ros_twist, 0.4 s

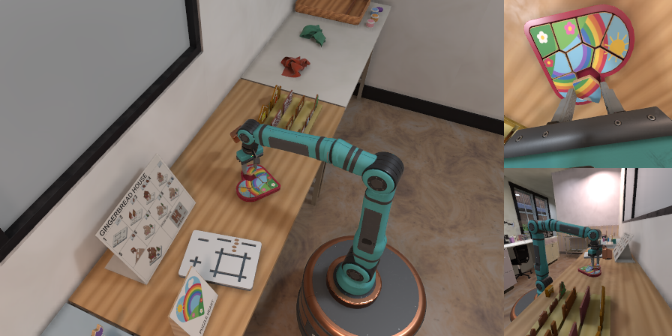R 601 -244 71, 0 0 -100, 77 64 0, 45. Base. Camera 453 975 1453, 7 -66 -75, -99 -13 1

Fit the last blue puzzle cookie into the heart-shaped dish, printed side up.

twist: {linear: {x: 0.001, y: 0.001, z: -0.023}, angular: {x: -0.01, y: 0.00, z: 0.02}}
gripper: {position: 0.044}
cmd_vel: {linear: {x: 0.000, y: 0.000}, angular: {z: 0.000}}
